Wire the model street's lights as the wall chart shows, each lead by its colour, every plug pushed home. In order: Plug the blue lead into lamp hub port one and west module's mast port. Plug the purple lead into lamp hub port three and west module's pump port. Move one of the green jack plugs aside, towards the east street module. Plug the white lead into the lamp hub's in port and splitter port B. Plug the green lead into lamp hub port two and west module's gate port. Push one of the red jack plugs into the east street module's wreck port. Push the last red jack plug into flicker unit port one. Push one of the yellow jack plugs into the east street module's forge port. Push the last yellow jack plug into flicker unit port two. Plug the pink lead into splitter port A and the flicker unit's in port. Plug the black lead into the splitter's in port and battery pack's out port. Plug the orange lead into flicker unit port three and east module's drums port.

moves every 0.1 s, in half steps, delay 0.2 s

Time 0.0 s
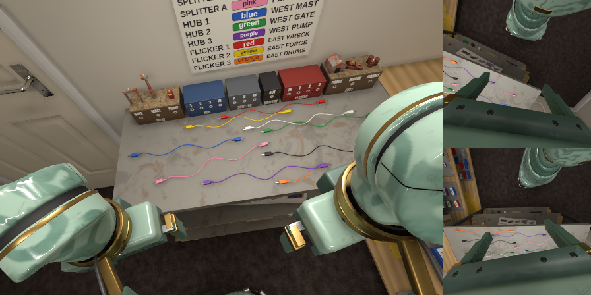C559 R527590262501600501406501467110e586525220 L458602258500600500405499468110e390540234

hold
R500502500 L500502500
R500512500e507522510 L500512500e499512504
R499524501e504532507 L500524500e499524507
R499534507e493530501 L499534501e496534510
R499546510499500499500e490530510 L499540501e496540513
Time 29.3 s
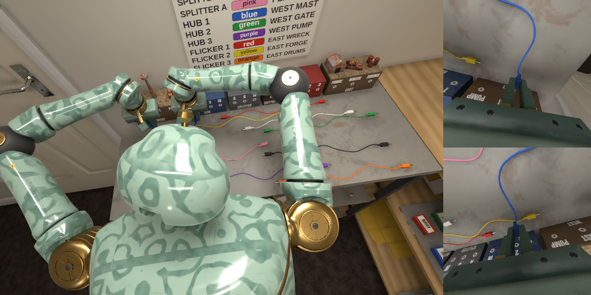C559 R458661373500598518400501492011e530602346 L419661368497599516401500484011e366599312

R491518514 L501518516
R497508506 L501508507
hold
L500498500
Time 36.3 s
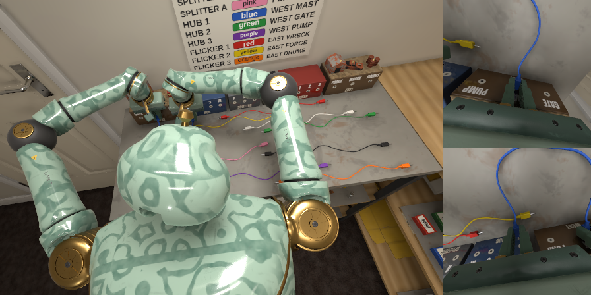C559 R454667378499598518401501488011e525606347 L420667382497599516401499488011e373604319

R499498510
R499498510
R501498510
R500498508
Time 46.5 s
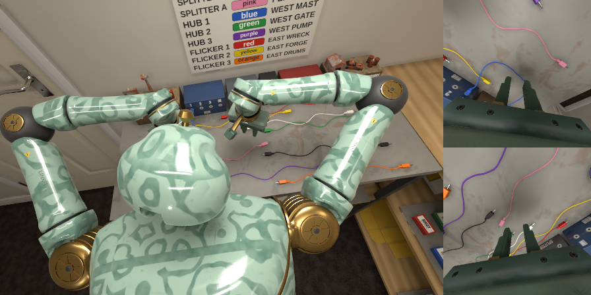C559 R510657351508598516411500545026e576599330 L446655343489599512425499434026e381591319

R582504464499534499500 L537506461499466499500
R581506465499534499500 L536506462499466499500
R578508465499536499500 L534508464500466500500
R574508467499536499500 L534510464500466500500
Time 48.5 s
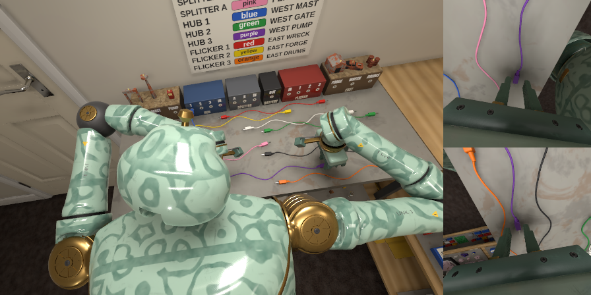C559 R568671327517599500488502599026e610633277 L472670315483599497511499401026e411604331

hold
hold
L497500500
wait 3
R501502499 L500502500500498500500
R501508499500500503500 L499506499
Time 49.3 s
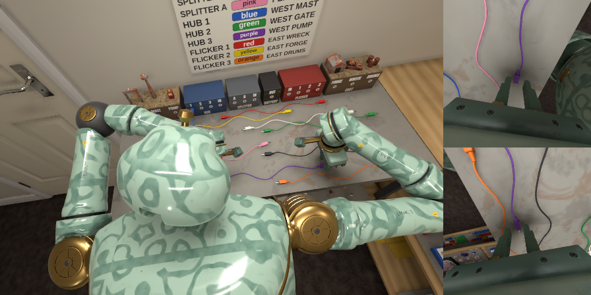C559 R568671327517599500488502599026e610632277 L471670315483599497511499401026e411604331

R500512497501502507500 L497510500
R499514499500502508500 L497512500500498500500
R500516500500502508500 L497514500
R500516500500500508500 L497516500
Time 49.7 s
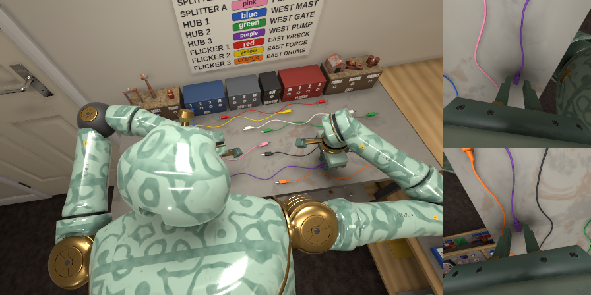C559 R568673327514599501489501599026e610634276 L471672315483599497512499401026e411605331

R500514500 L497516500
R501512499501500501500 L499512499
R501508499 L499508499
R500506500 L499506499
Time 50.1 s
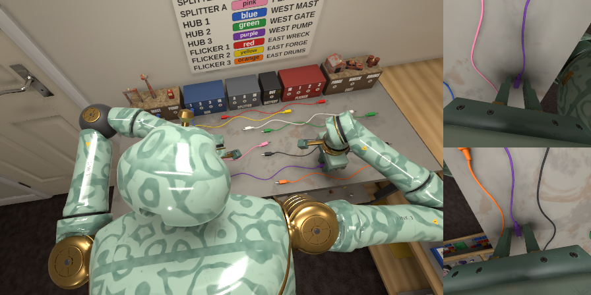C559 R568677327509600500489501599026e610636272 L470676316483599497513499401026e410607332

hold
hold
hold
R501498499500500500474 L500498497500498500474
hold
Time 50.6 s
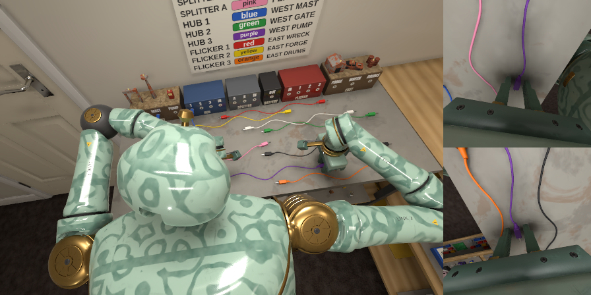C559 R569678327509600500489501599026e610636272 L470677315483599497512499401026e410608332

hold
L500500500
hold
hold
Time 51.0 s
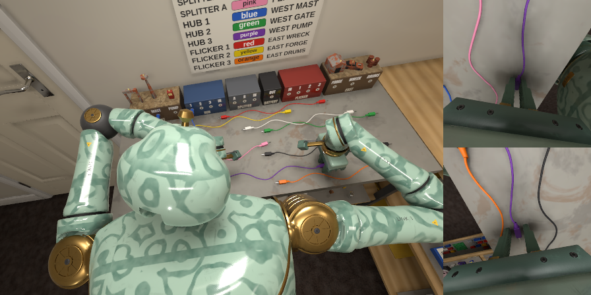C559 R569678327509600500489501599026e610636272 L470676315483599497513499401011e410608332

hold
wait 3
R497484500 L499484501
R491466503 L497466503501502499500
R480450508500494500500 L493452510501508499500
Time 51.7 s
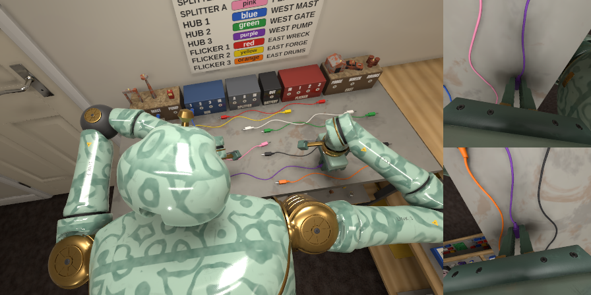C559 R569678327509600500489501599011e610636272 L470677315483598497513499401011e410608332

R469444517500484500500 L489446517500514500500
R457448525500476500500 L484446527499522501500
R449456528500470500500 L480454531500530503500
R443464531500466500500 L480462534501534501500
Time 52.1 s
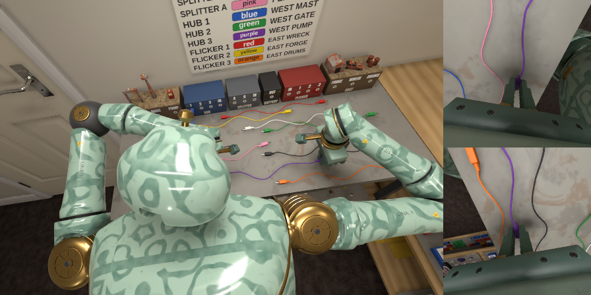C559 R563667330509600501481500598011e610629283 L468666318484599498506499400011e406599329

R442472532500466500500 L478468535500534500500
R442476532499466501500 L480474537500534500500
R438480531500466503500 L480480537500534500500
R438484531501466501500 L478484535501534501500
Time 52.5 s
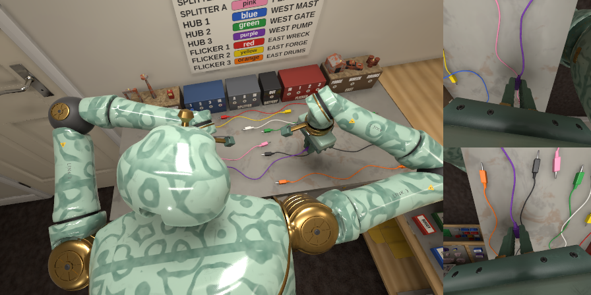C559 R553660336510599503461501592011e607621295 L465658325483599502483499401011e402594326

R438486531501466501500 L478486535503534500500
R436488532501466501500 L478488538501534499500
R437492533501466501500e457468553 L478490535500534500500
R437494533500466500500 L478492535500534500500
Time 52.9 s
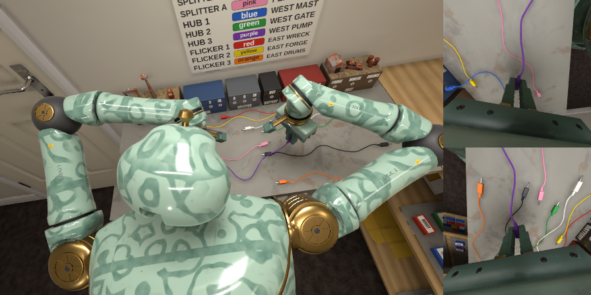C559 R539656343508600505438501579011e599613309 L460655333484598507458500409011e397590323

R437494533500466500500 L478494535501532501500
R435498533500466503500 L478498538501532501500
R435502533500466503500 L478500538500534500500
R435502533501466501500 L478500535500534500500
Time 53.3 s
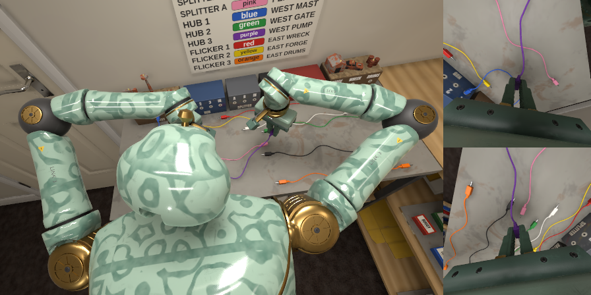C559 R525655350507600507420502560011e589606321 L455653341486599510437499423011e392589322

R435502533501466501500 L478502535501534499500
R433504535501464501500 L478504538501534499500
R432508533501466501500 L477506539501534501500
R430510535501466501500 L477508539501534501500
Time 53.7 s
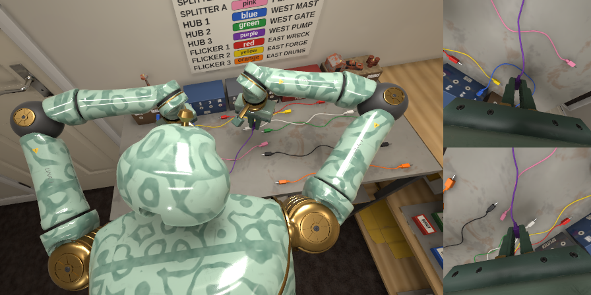C559 R510655357505600508407501538011e578604331 L450654350490599514419500442011e387590320

R432512536501466501500 L477510539500532500500
R432516539501466501500 L477512542500532500500
R430518543501466501500 L477518542500532500500
R430520543503470500500 L478522544501530499500
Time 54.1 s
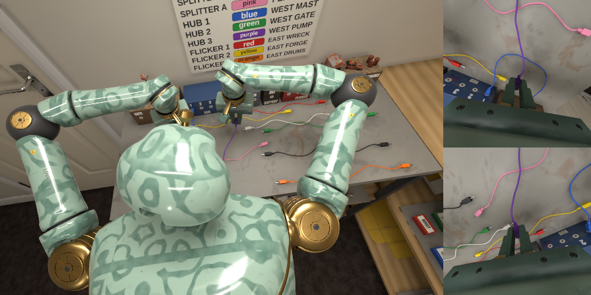C559 R495657365502600508401501513011e564603339 L445656359493598516407500464011e383593320

R433524543503476500500 L478526544503526500500
R446528542501484501500 L481528541501514501500
R462530538 L486526537
R477526528 L491522528
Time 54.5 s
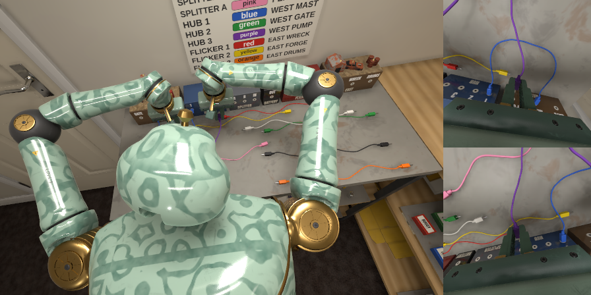C559 R479662373501600509400501490011e549605345 L440661368497598517401500486011e380597321

R489518520 L494518517
R497510511 L499510507
hold
hold
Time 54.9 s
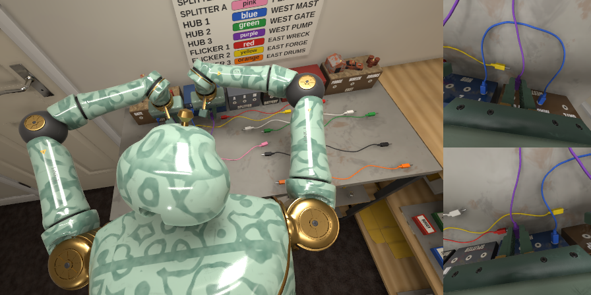C559 R473668380500600509401501487011e541609348 L438667375497598517401499488011e381601323

hold
hold
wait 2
L500496497
hold
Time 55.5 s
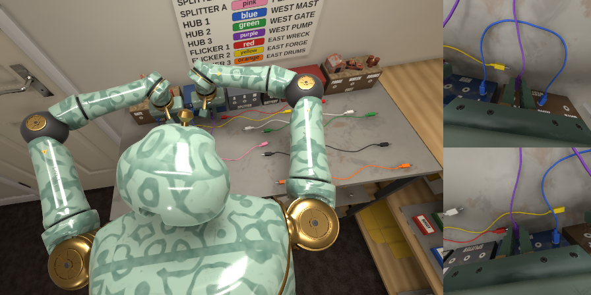C559 R473668380500600509401501488011e541609348 L438667375497598517401499487011e381601323

hold
L501498499500502500500
hold
R500498500 L501500501
R500498503 L500502506
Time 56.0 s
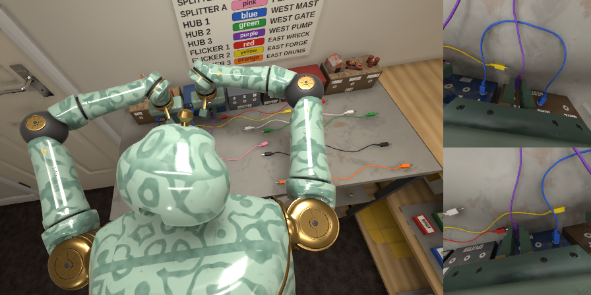C559 R473668380500600509401501488011e541609348 L438666375497598517401499488011e381601323

R500498506 L500502508499500499500
R500498508 L500500508
R500498508 L499500510
R500498508 L499500510
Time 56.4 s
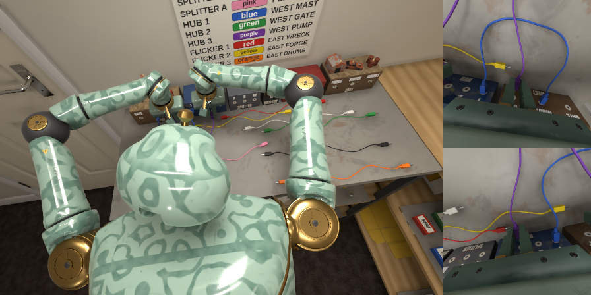C559 R473668382500600509401501488011e540609348 L438667377498599517401500488011e382602324

R500500508 L500498508
R499500507 L499498507
R499498504501500499500 L499498504
R499498504 L500498503
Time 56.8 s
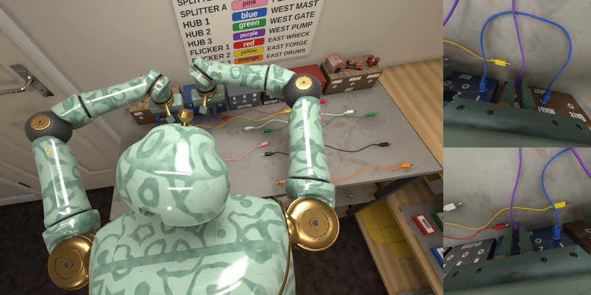C559 R473668384500600509401501488011e540609348 L438667379498599517401500488011e383602324

L500498503
R500500503 L500500503
R500500503 L500500503
R499500504 L501498504
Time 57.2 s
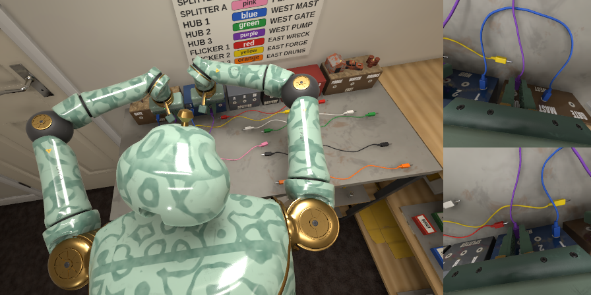C559 R473668385500600509401501488011e539609348 L437667380498599517401500488011e383602324

R500498506 L500498506
R500498506 L499498507
R501498507 L500500508
R501498507 L500500508
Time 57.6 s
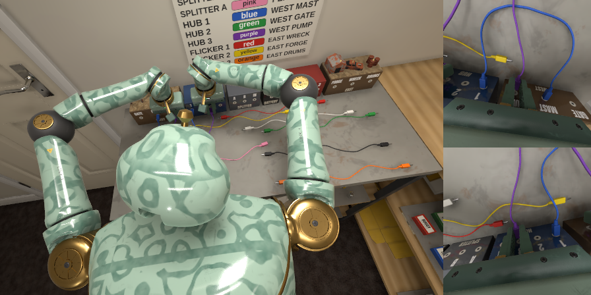C559 R473668386500600509401501488011e538609348 L437667381498599516401500488011e384602325

R500498508 L500500508
R500498508 L501500507
R500498506 L501500507
hold
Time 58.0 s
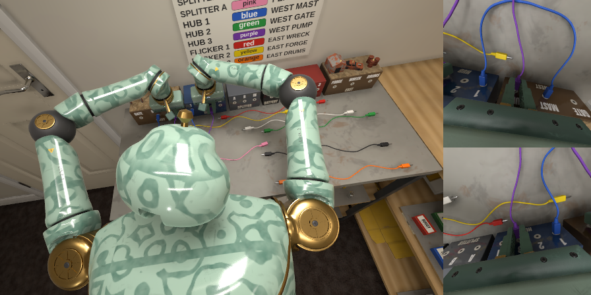C559 R472668387500600509401501487011e537609348 L437667382498599516401500488011e385603325

hold
R501500501 L501500501
hold
hold
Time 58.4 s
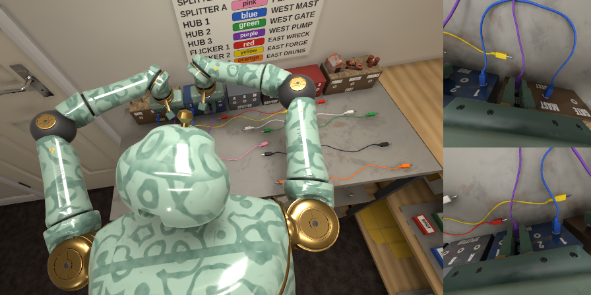C559 R472668387500600509401501488011e537609348 L437667382498599516401500488011e385603325

L501500501
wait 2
R501498501 L503500503
R500498506 L503500506
R501498507 L501500507
R500498508
L501500510
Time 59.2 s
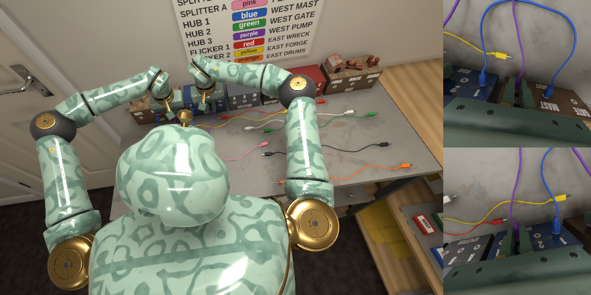C559 R472668387500600509401501488011e537610348 L437667382498599516401500488011e385603325

R500498508
R501498510
L501500507
R501500510 L501500510
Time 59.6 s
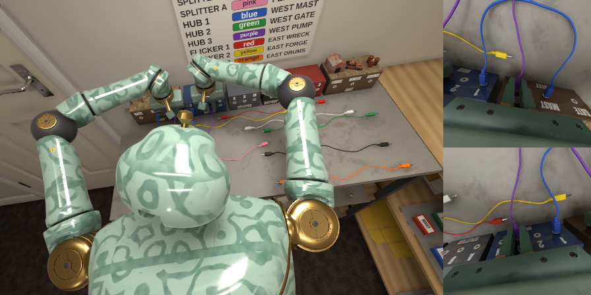C559 R472668387501600508401502488011e536610348 L437667383498599516401500488011e385603325

R500500511
hold
L501500507
hold
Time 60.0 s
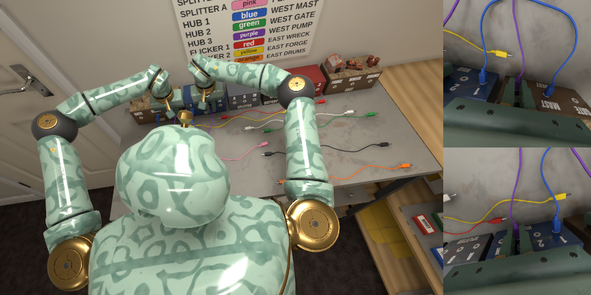C559 R472668388500600509401501488011e536610348 L437667383498599516401500488011e386603326

R501498507 L501500507
hold
L501500507
hold
hold
R500500508
R500500511
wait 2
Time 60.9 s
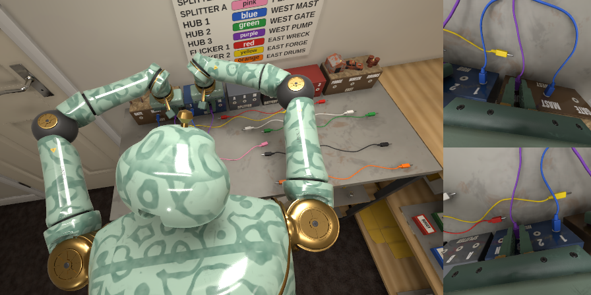C559 R472668389500600509401501488011e536610348 L437667383498599516401500488011e386603326

hold
R500500511
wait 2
R501500510
R501500507 L501500504
R500500506 L503500503
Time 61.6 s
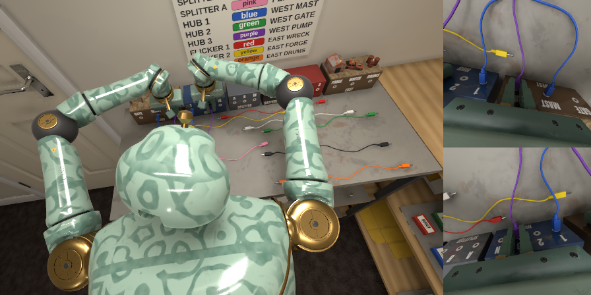C559 R472668389501600508401502488011e535610348 L437667383498599516401500488011e386603326

R501500504 L501500501
R501500501 L503500500
hold
hold
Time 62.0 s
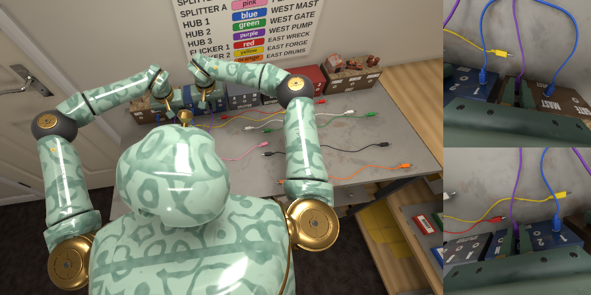C559 R472668389500600509401501488011e536610348 L437667383498599517401500488011e385603326

L501500499
R503500500 L503500497
hold
R501498499500500500500 L501498499500500500500
hold
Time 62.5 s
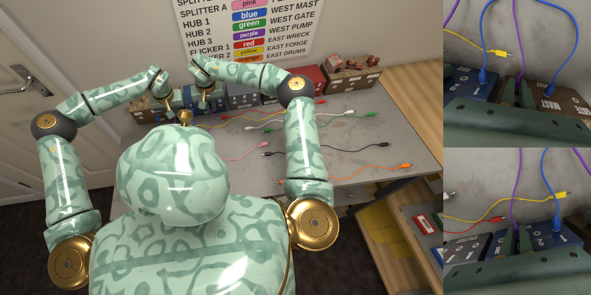C559 R472668389500600509401501487011e536610348 L437667383498599517401500488011e385603325

hold
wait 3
R501498499500502500515 L501500499500500500515
hold
hold
